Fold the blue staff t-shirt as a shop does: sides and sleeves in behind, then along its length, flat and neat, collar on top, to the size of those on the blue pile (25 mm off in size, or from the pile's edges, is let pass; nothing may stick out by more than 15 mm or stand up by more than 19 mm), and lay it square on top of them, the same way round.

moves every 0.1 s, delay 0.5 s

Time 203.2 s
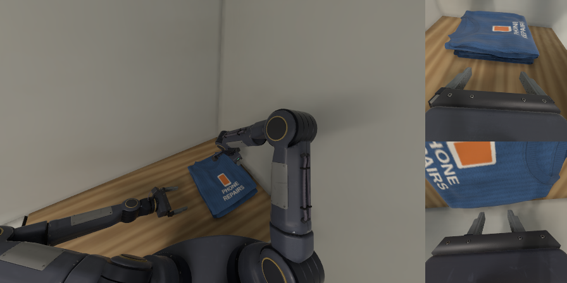C545 R535665379535591521448500586051e549557322 L462678331573553544552500414110e366605266 E494545

R513510491501500500500
R513511491
R511511492500500499500
R509511494500500499496
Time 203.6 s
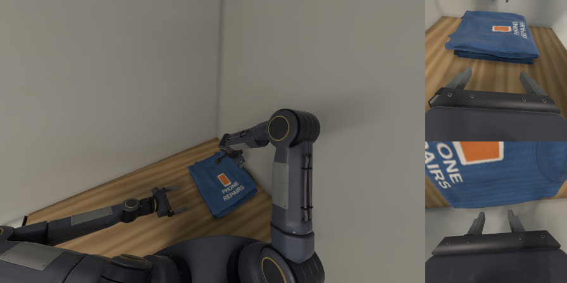C545 R539668377536591521448500586051e550557321 L462678331573553544552500414110e366605266 E494545

R507511495501500499500
R504510496
R502510497
R500510498
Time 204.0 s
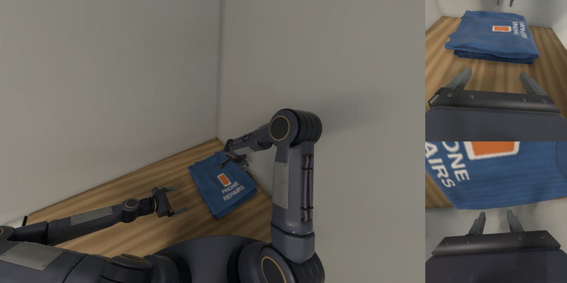C545 R544672374536591522448500586048e551557321 L462678331573553544552500414110e366605266 E494545

R499509499
R499508498
R499507498
R499506498
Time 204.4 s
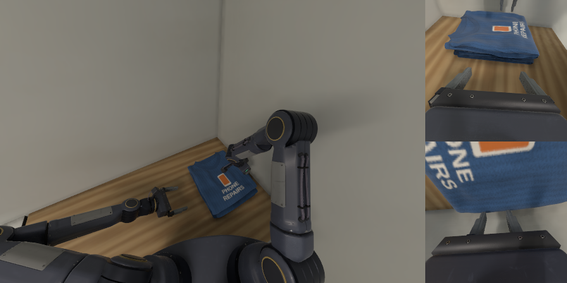C545 R547677372537590523448500586044e550559323 L462678331573553544552500414110e366605266 E494545

R499505498
R499505498
R499504498
R499503499
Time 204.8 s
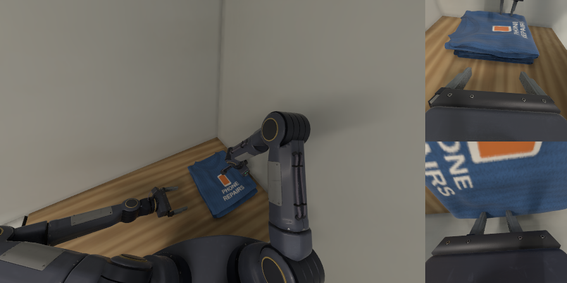C545 R547681371537590523448500586044e548561325 L462678331573553544552500414110e366605266 E494545

R499502499
R499502498
hold
hold
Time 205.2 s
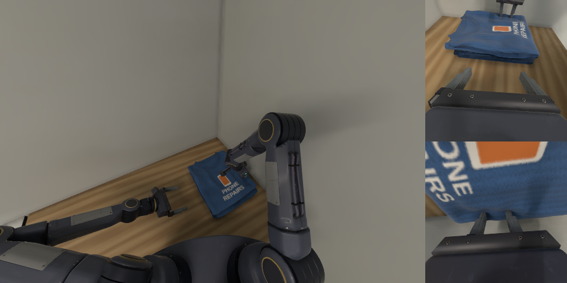C545 R546684371537590523448500586044e546563326 L462678331573553544552500414110e366605266 E494545

R501501499
hold
hold
hold
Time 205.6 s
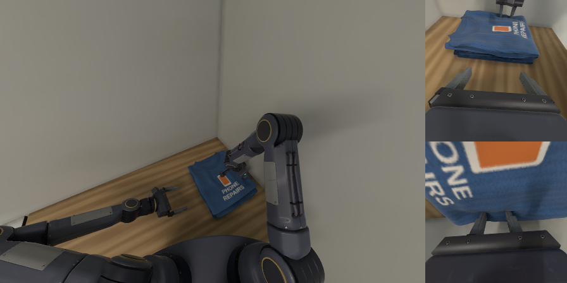C545 R546685370537590523448500586044e545563327 L462678331573553544552500414110e366605266 E494545

R500499499
R500497499
R501495499
R501493499
R501491499
R501490499
R501488499
R500486499500500500506
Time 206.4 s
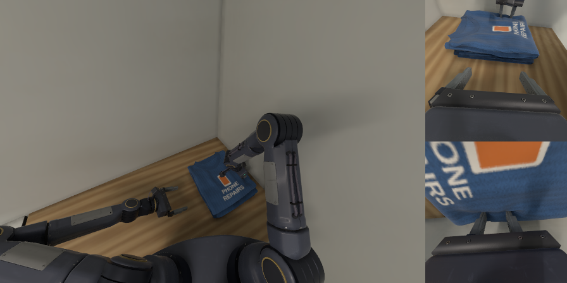C545 R545685370537590523448500586044e545563327 L462678331573553544552500414110e366605266 E494545

R499485499
R498484500499500501512
R495483501499500502500
R493482502499500502516
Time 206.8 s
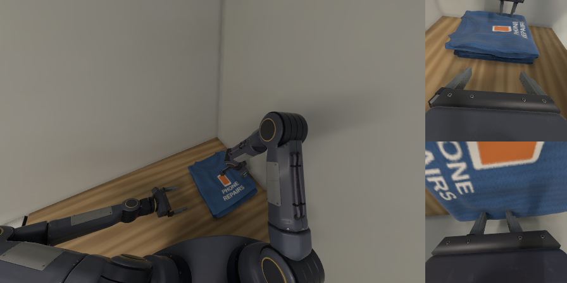C545 R545682370537590523448500586044e547561325 L462678331573553544552500414110e366605266 E494545

R490482502499500502500
R489482502499500502505
R489483502499500502500
R490484502499500502503
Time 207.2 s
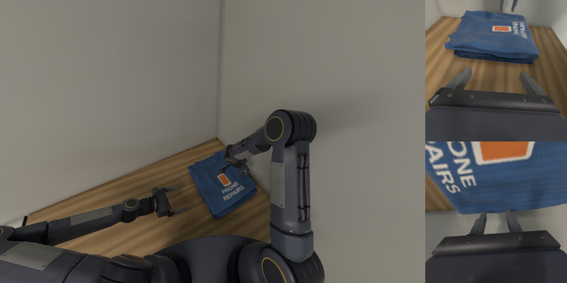C545 R545675370537590522448500586046e549557322 L462678331573553544552500414110e366605266 E494545

R491486502
R493489502499500501500
R496494501
hold
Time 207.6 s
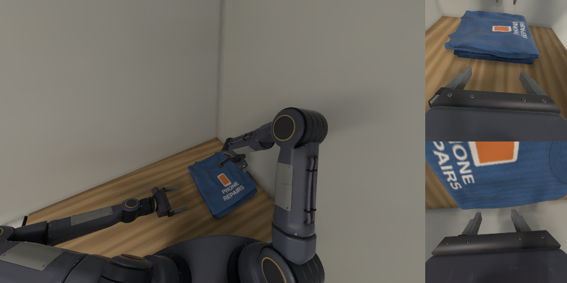C545 R541668372534592521448500586067e552554318 L462678331573553544552500414110e366605266 E494545

hold
hold
R505502500501500499497 L503501499500500501496
R508504501502500497493 L505502498499500502491
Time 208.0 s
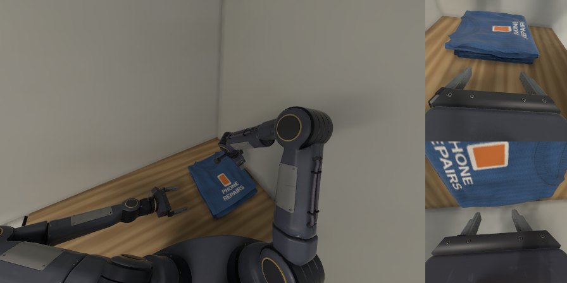C545 R536662373532593520448500585070e552553317 L462678331573553544552500414110e366605266 E494545

R510505502502500497500 L507503498499500502500
R511505503502500496488 L508504498499500502484
R513506504503500496500 L510504498498500502500
R512508504503500495494 L511505498498500503488
R513509503503500495500 L511505498498500503500
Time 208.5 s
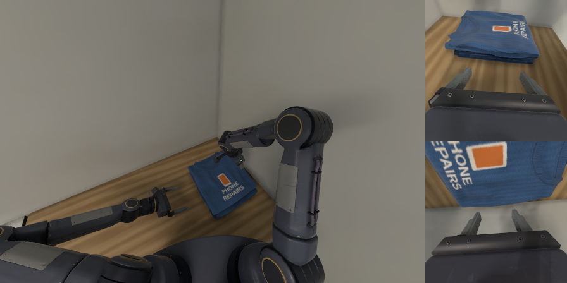C545 R537662373533592520448500586070e552553317 L462678331573553544552500414110e366605267 E494545

R513509504504500494494 L511506498498500503491
R514509504504500494500 L511506499498500504500
R512510503504500494493 L512505499498500504491
R512511503504500494500 L512505500498500504500
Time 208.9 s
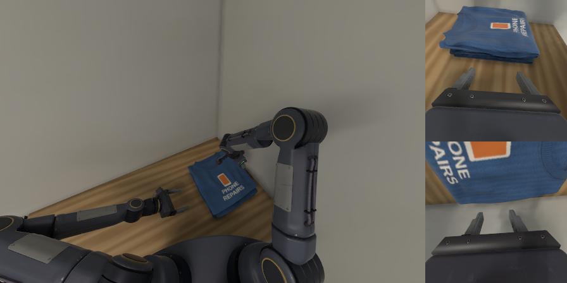C545 R541664375538590523448500586058e550554318 L465680330571556543552500414094e368603273 E494545

R511511504504500493495e489511510 L511506500498500504491
R509511504504500494500 L510506501498500504500
R508512503504500495500 L510506501498500504492
R507512502 L509505502498500503500e514496519
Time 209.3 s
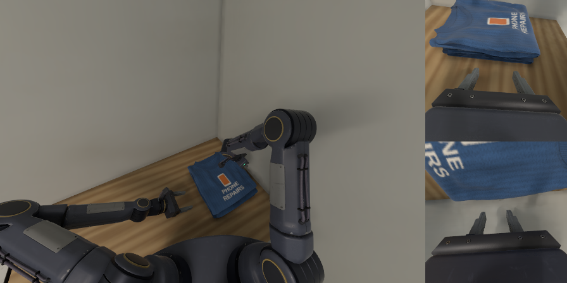C545 R546668377545585527448500586046e547556321 L470683330568561541552500414076e372601283 E494545

R506512502 L509504503498500503500e513497517
R504511501 L509504504
R503511500 L508503504
R502510500 L507503503
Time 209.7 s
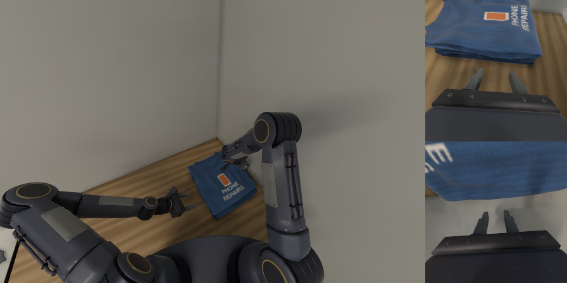C545 R550673378552579531448500586034e542561325 L474685330565565539552500414058e378598294 E494545

R501508499 L507503503
R500506499 L507502503
R500505499 L506502502
R500504499 L504501501
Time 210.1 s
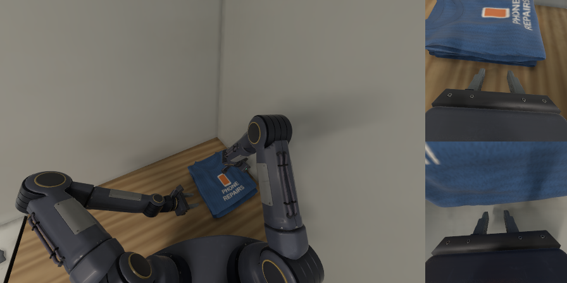C545 R553679380555577533448500586034e539565327 L478687332562569537552500414050e383597301 E494545

R500504499 L504501501
R500502499 L503500501
R499500498 L503499501
R498499498 L503499501
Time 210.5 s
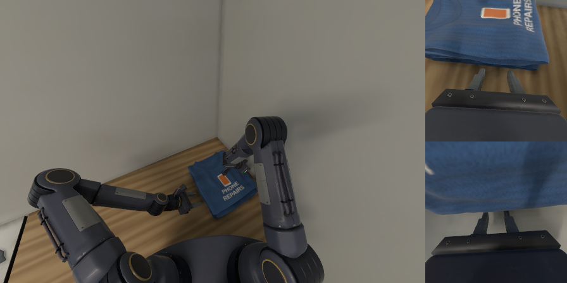C545 R553683380555577533448500586034e538568329 L481689334562569537552500414050e385598304 E494545

R497499498 L503499501
R497500497 L504500501
R497500497 L504500502
R497500497 L504499502
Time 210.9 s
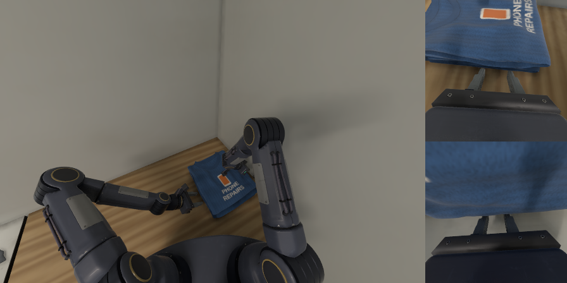C545 R553685380555577533448500586034e537569330 L483690334562569537552500414050e387599306 E494545

R497500497 L505499501
R497500496 L505499501
R497499497 L504500501
R497499497 L504499501
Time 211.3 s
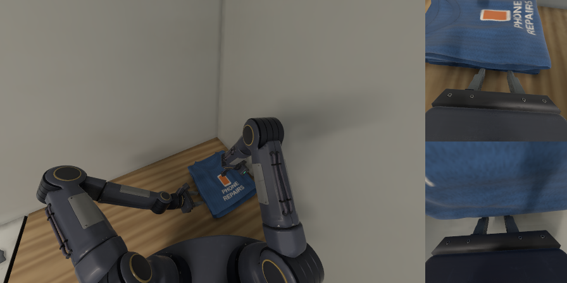C545 R552685379555577533448500586034e537569330 L484690335562569537552500414050e388599307 E494545

R497500497 L504499501
R498500498 L503499501
R499499498 L502500501
R499499498
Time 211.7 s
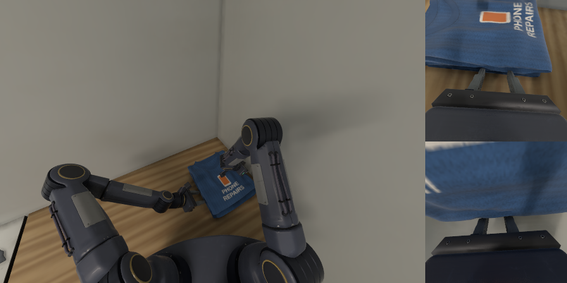C545 R550685378555577533448500586034e536569330 L486690336562569537552500414050e390599309 E494545

hold
hold
hold
hold
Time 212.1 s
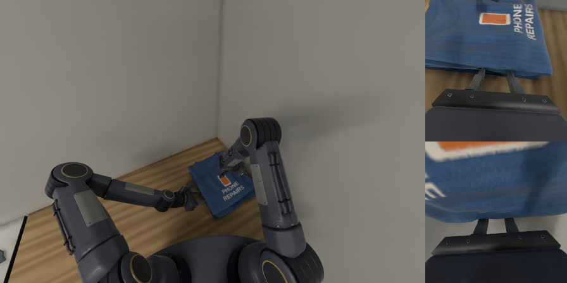C545 R549685377555577533448500586034e535569329 L487689337562569537552500414050e391599310 E494545

R502499500 L499499499
R503499501 L498499498
R504498502 L497499497
R504497502 L497499496
R504496501 L496499496
R504496501 L495499496
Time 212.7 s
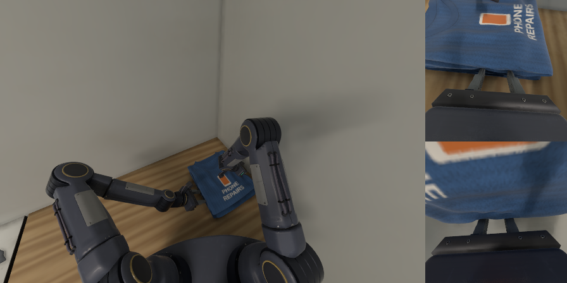C545 R549685377555577533448500586034e535569329 L487690337562569537552500414050e391599311 E494545

R503495500 L495499495
R502494500 L494499495
R501492499 L493499495
R500491499 L493498495500500500511
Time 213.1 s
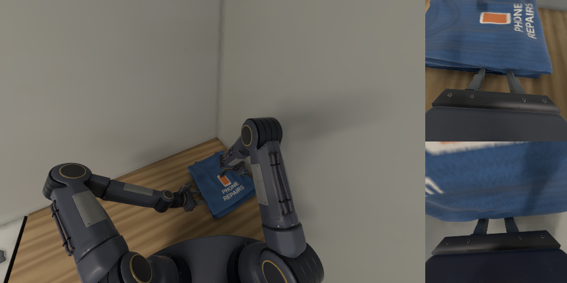C545 R550684378555577533448500586034e536568329 L486689337562569537552500414050e390599309 E494545

R500489499 L492497495501500498500
R500488499500500500507 L491496495502500497520
R498487498498500502500 L490495494503500497500
R497487498497500505513 L489494496503500497509
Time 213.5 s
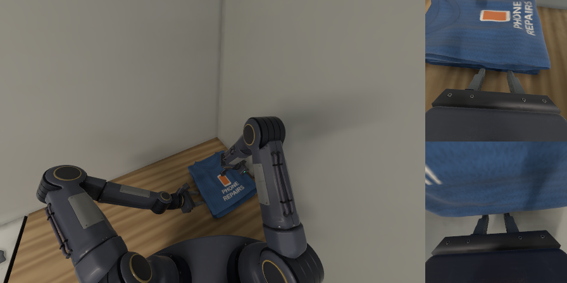C545 R551682379555577533448500586034e537567329 L483689335562569537552500414050e387599307 E494545

R495488497496500507500 L488494497502500496500
R493488496496500507517 L488493497502500496508
R491486495496500506500 L488492497502500496500
R490486495496500506506 L488491497502500497507
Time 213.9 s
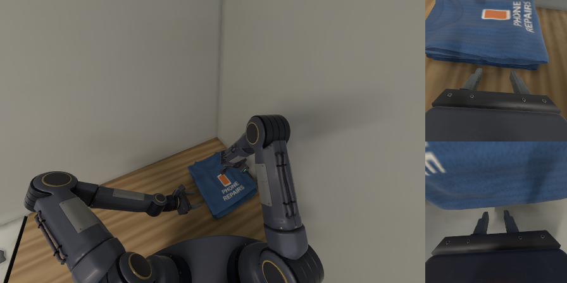C545 R551678379555577533448500586034e538564327 L480688333564567538552500414070e382600301 E494545

R489487494497500506500 L487491498502500497500
R488487494497500506504 L487491498502500497507
R488487494497500505500 L488492498502500497500
R488487495497500505504 L489492498502500497505
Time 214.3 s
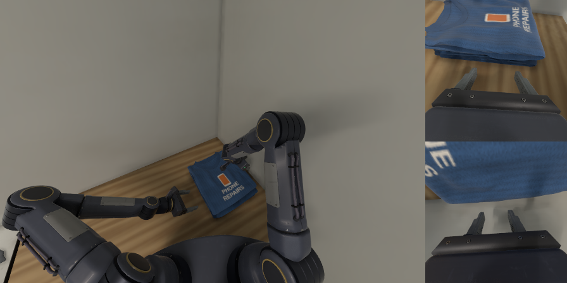C545 R549673378548583529448500585053e545559323 L475686332567562540552500414087e375603291 E494545

R489488495497500504500 L490492499501500497500
R490489495498501504503 L490492499501500498504
R491491495498501504500 L491493499502500499500
R492492496498500503500 L493495499501500499500
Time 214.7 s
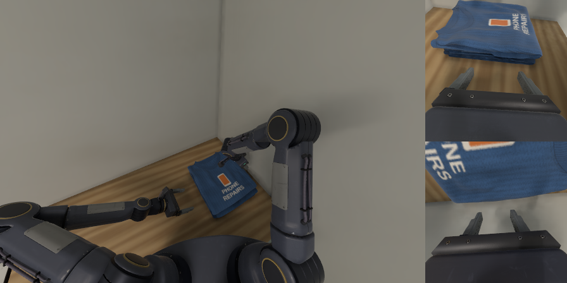C545 R544667376540588525448500585063e550555320 L469682331570558542552500414101e370603280 E494545

R495495498 L497497499
R499498499 L500499499500500499500
L501499499
hold
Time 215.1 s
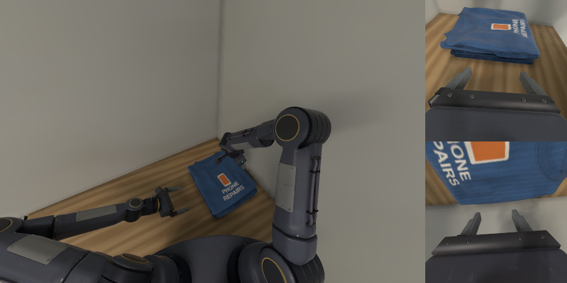C545 R538662374535591521448500586070e552553317 L464679331572555543552499414110e367604270 E494545

hold
hold
R499497497500500501503 L500496498500500501500
R498494496500500501505 L499493497499500502500
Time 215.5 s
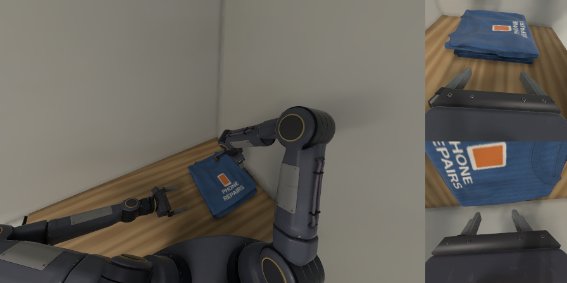C545 R536660373532593519448500586070e553552316 L462678331573553543551500414110e366604267 E494545

R497491495499500501500 L499491496499500502500
R495490495499500501507 L499489495499500503500
R494489495499500501500 L499487494498500503500
R494488494499500502504 L498486494498500503500
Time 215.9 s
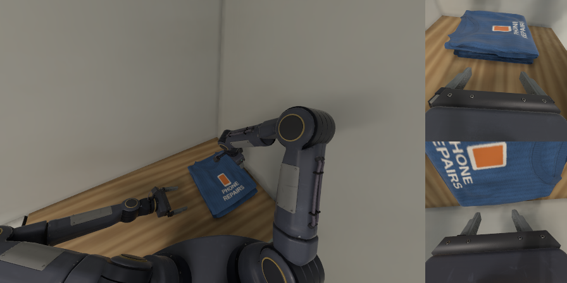C545 R536660373532593519448500586070e553552316 L462677331573553543551499414110e366604266 E494545

R494487494 L498486493498500503500
R494487493499500502505 L498485493498500504500
R493486492499500502500 L498483493498500504500
R493485493499500502504 L498483493498500504500
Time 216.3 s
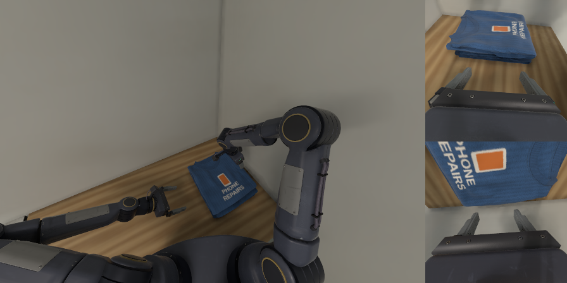C545 R534656371531593518448500586079e554551314 L461673329571557543552500414110e367597266 E494545

R492484492499500502500 L497482492498500504500
R492484492499500502505 L497482492498500504500
R492485492499500502500 L497482492497500504500
R492485493499500502504 L497483493497500504500
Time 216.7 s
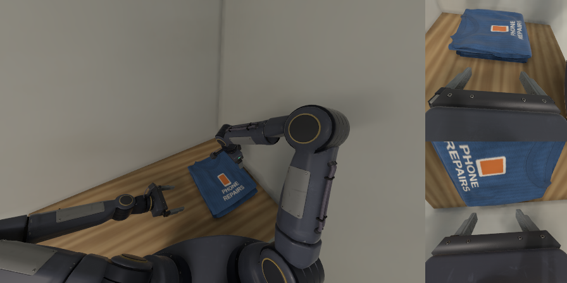C545 R531651369528594517449500586088e555548311 L460667327567562541552500414110e371584265 E494545

R493486493 L497484493498500504500
R493486493499500501504 L497484493498500504500e521474487
R493486493499500502500 L498485493498501504500e521476487
R494488494499500502503 L498486494498501503500e519481487
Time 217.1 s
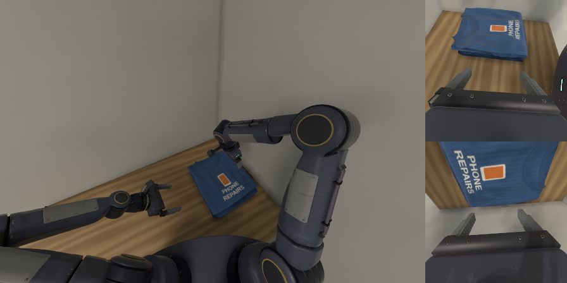C545 R527644366526595516448500586097e556546308 L458660324563567539552500415110e378571260 E494545

R495489495499500501500 L498487494499500502500e518483487
R495490495499500501500 L498488495499500502500e517485488
R496491495 L499490495499500502500e515488490
R497493496499500501500 L499492496499500502500e513490492
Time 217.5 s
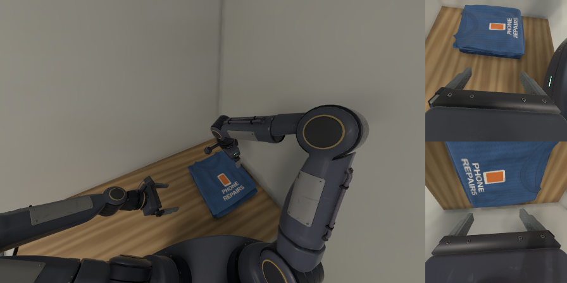C545 R523638363524596514448500586105e557544305 L457653321559572536552500415110e387558254 E494545

R498496497 L500495497e507495496
Le501499499
L500499499500500500500
hold
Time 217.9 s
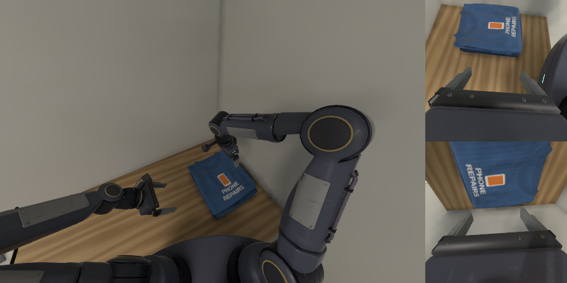C545 R521634361522597513448500586108e557543303 L455648319556575534552500414110e395551249 E494545

R501499499
hold
hold
hold
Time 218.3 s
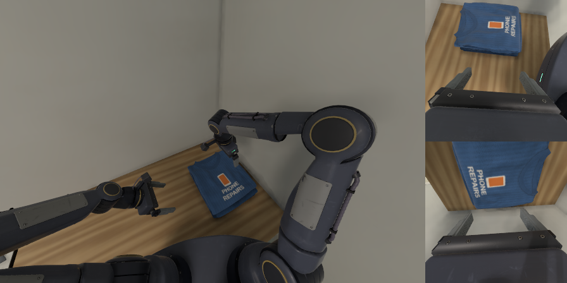C545 R520632360521597512448501586108e557543302 L455646318555576533552500414110e399548247 E494545

hold
hold
hold
hold
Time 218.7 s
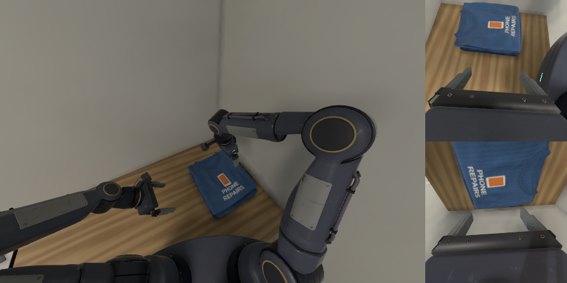C545 R520632360521597512448501586108e558543302 L455646318555577533552500414110e399548247 E494545

hold
hold
hold
hold
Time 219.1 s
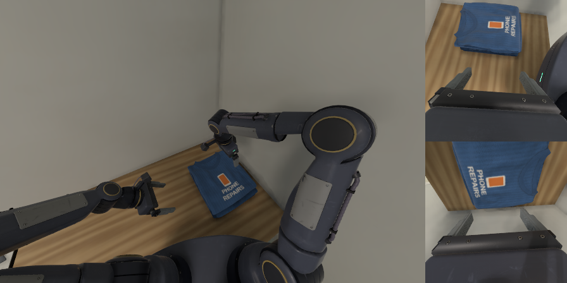C545 R520632360521597512448501586108e558543302 L455646318555577533552500414110e399548247 E494545

done
